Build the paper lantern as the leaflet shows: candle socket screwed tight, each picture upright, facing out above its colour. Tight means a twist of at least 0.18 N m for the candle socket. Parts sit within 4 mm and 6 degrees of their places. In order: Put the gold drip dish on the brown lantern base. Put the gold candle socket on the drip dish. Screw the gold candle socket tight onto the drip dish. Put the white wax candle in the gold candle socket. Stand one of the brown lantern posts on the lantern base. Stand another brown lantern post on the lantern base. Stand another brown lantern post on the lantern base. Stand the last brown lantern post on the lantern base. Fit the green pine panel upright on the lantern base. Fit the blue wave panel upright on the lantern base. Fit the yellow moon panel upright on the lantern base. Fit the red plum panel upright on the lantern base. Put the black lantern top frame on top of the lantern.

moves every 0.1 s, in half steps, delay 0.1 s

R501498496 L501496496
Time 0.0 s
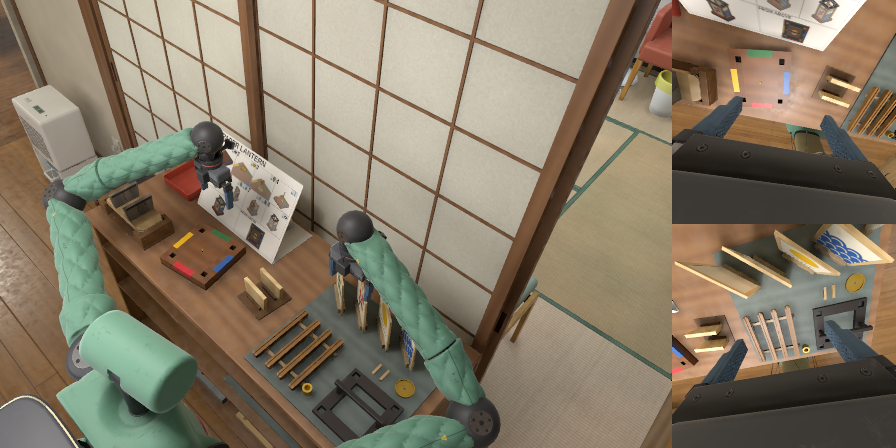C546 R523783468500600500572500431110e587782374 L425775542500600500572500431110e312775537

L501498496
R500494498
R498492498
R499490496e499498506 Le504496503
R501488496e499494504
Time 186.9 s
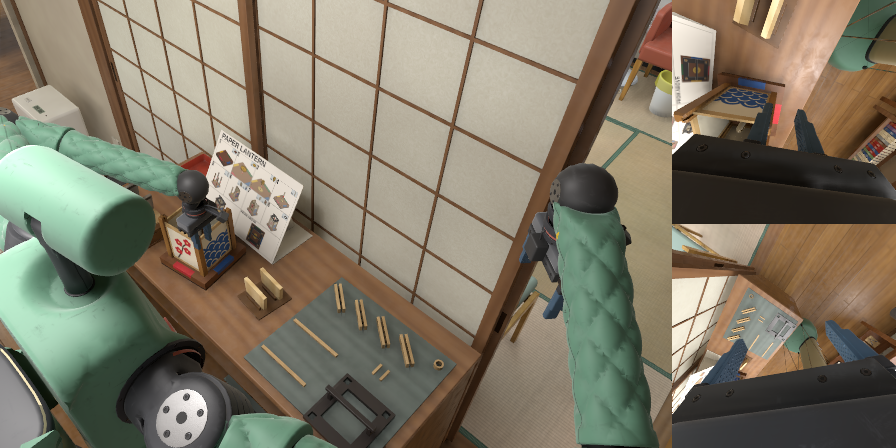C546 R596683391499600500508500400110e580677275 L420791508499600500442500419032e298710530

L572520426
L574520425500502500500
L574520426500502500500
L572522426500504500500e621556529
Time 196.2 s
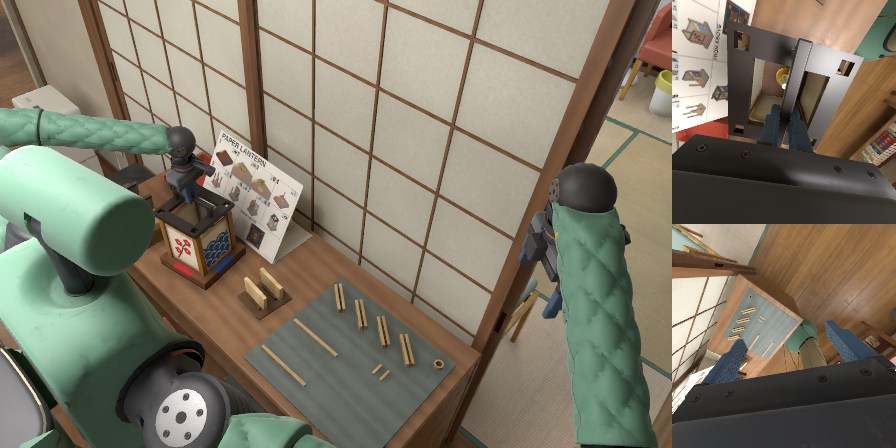C546 R596683391500600500508500400110e580677275 L404783547500600501444501417014e283700519

hold
hold
hold
L501498496
L503498496
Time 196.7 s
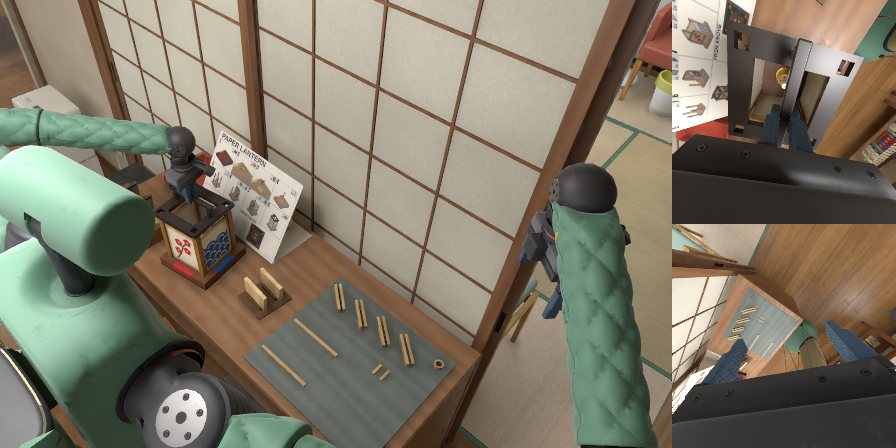C546 R596683391500600500508500400110e580677275 L404782547500600501444501417014e283700519

hold
hold
hold
L499502496
L497508495
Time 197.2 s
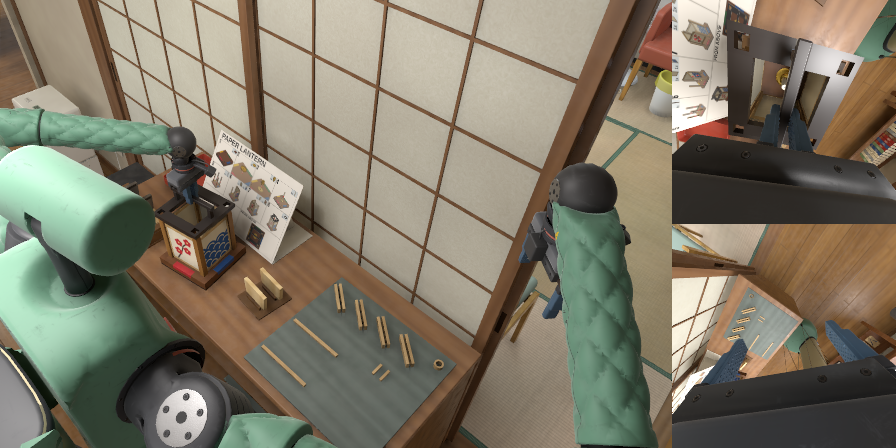C546 R596683391500600500508500400110e580677275 L404783547500600501444501417014e283700520

L496516497
L498520498
L500522498
L500518500
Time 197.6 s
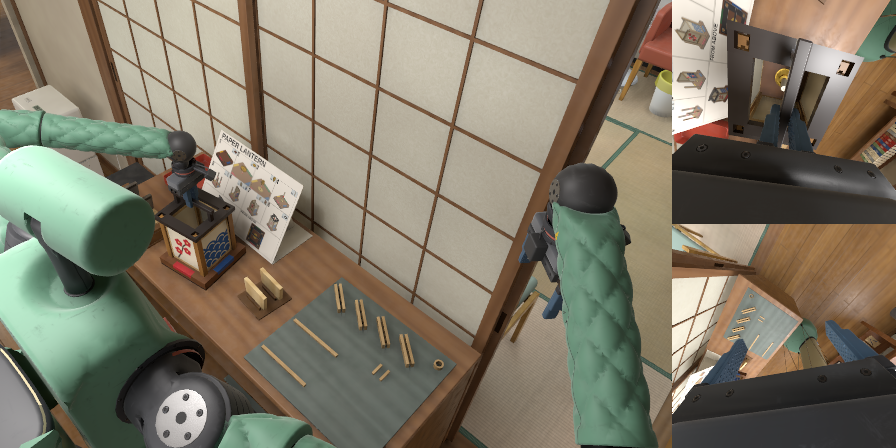C546 R596683390500600500508500400110e580677275 L404787547500600501444501417014e284701520

L498508500
L498500498
L499496496500500500500
hold
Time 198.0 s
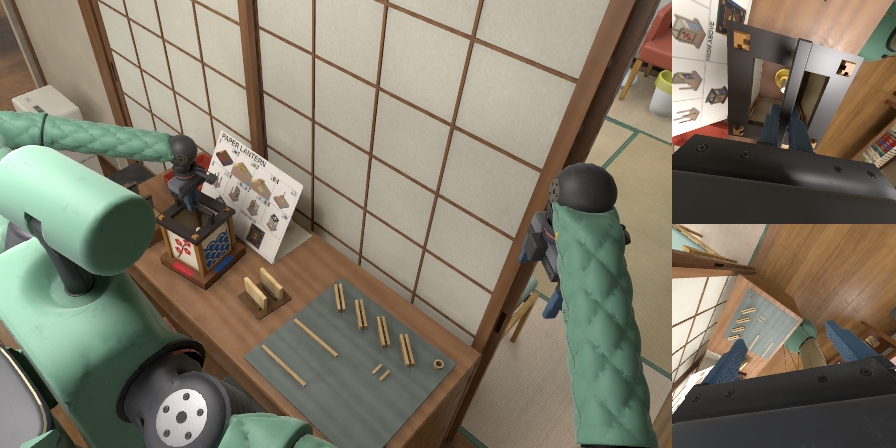C546 R596683391500600500508500400110e580677275 L404790547500600501444501417014e284702520

L500498498500500500523
hold
hold
hold
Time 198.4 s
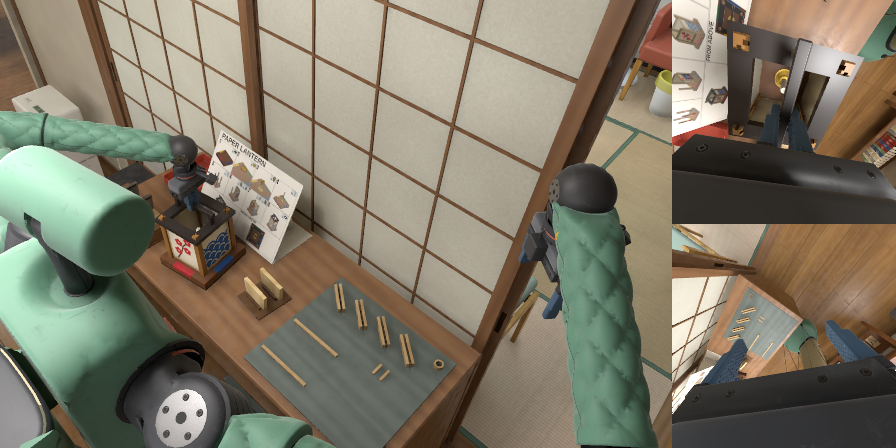C546 R596683390500600500508500400110e580677275 L404790547500600501444500417019e284702521

L498496498
L498484498
L498468500
L486448510
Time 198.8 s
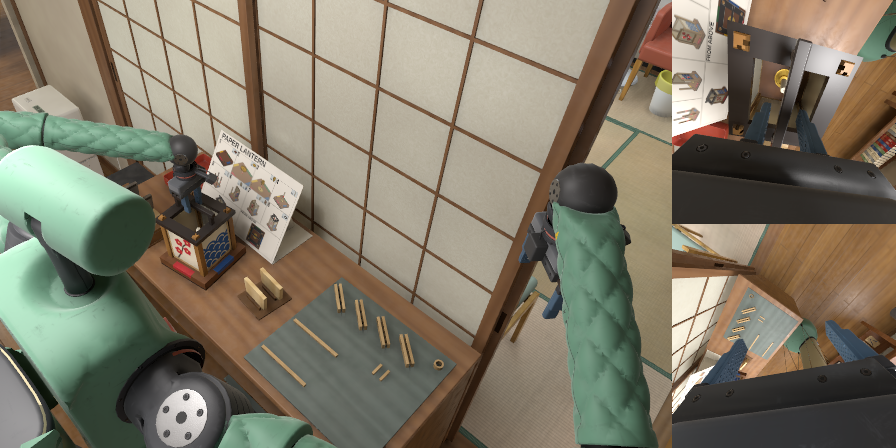C546 R596683391500600500508500400110e580677275 L404789547500600500444500417037e284701520

L470430524
L449436543
L434450561
L434466563
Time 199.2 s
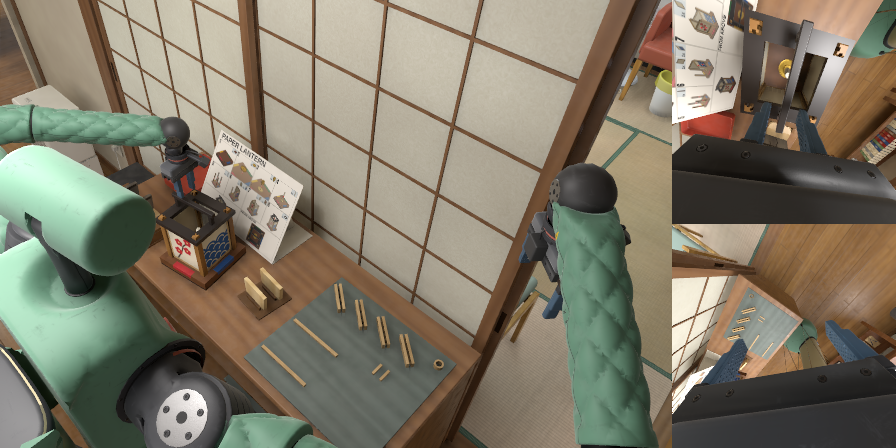C546 R596683390500600500508500400110e580677275 L398776552500600501444500417037e279697516

L441472554
L458480538
L472486524
L489492508
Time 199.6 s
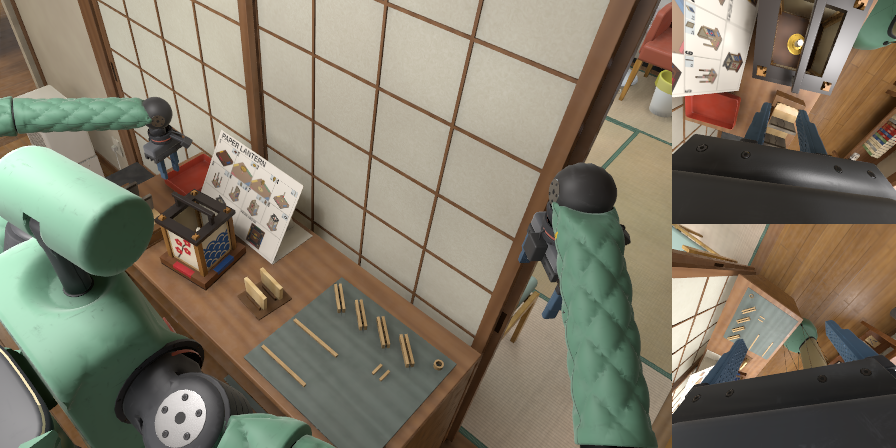C546 R596683391500600500508500400110e580677275 L386770564500600500444500417037e273693510

L496494501
hold
hold
hold
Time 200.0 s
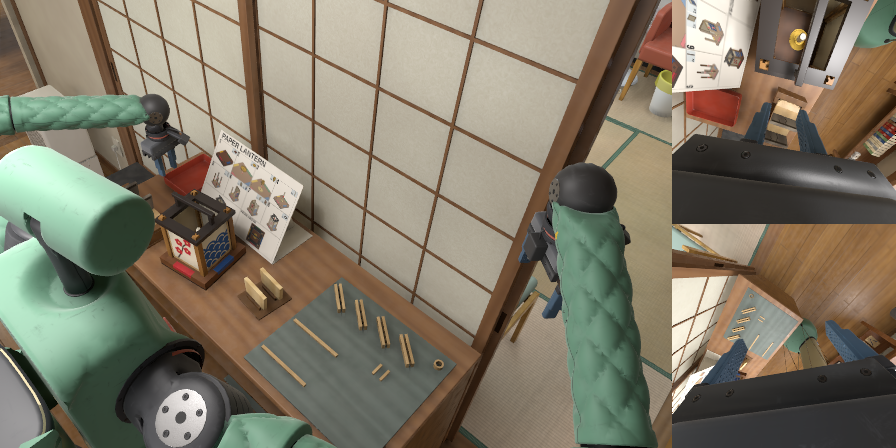C546 R596683391500600500508500400110e580677275 L384770566500600500444500417037e272692510

hold
hold
hold
hold
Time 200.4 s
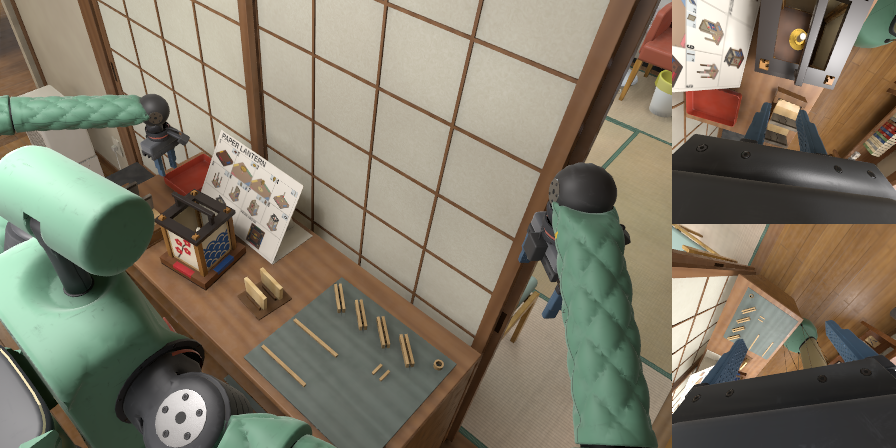C546 R596683391500600500508500400110e580677275 L384770566500600500444500417037e272692510

hold
hold
hold
hold
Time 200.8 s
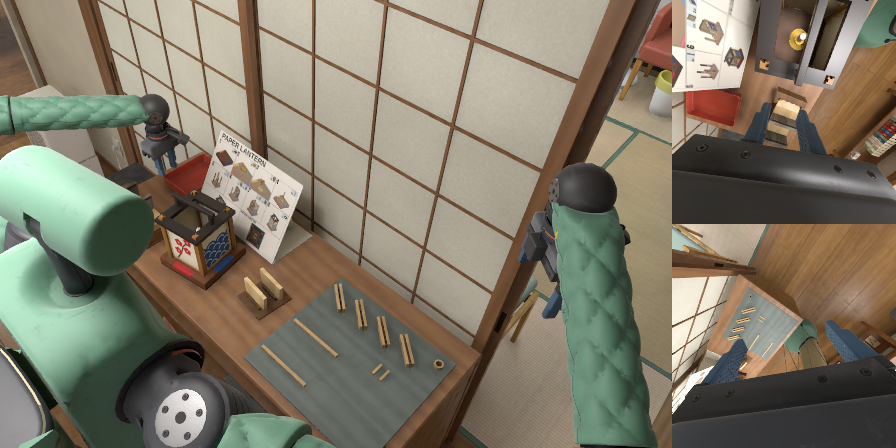C546 R596683391500600500508500400110e580677275 L384770566500600500444500417037e272692510

done
